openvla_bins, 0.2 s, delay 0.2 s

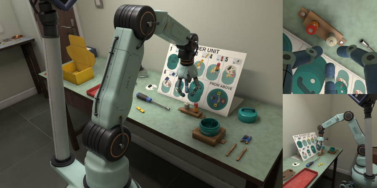R 218 -7 1135, 10 86 50, -82 -21 54, 28, tips 0 -22 146, 19 11 147, -19 11 147. Base. Camera 687, -10 -86 -50

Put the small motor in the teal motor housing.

128 128 129 127 127 128 49 128 128 128 128 128 128 128 128 128 128 128 128
